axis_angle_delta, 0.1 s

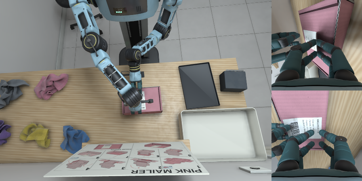R 587 12 922, -1 0 -100, 100 3 -1, 11, tips 19 -14 131, 19 14 131, -19 14 131, -19 -14 131. L 500 19 900, 74 4 -67, -67 5 -74, 0, tips 18 4 130, 19 -6 131, -19 -4 129, -19 7 129. Base. Camera 745 79 1793, -27 -8 -96, 3 100 -9

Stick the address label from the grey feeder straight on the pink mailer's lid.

right position: 0.0 0.8 -0.3; rotation: 0.13 -0.99 0.08 0.5; gripper: 1.2; thumb: 0.0 0.0 0.0; index: 0.0 0.0 0.0; middle: 0.0 0.1 0.0; ring: 0.0 0.0 0.0
left position: 0.0 0.0 0.0; rotation: 0.55 0.83 -0.11 0.1; thumb: -0.1 -1.9 -1.1; index: 0.0 3.1 -2.2; middle: 0.0 2.3 -1.5; ring: 0.0 -2.4 -1.5
base: 0.0 0.0 0.0
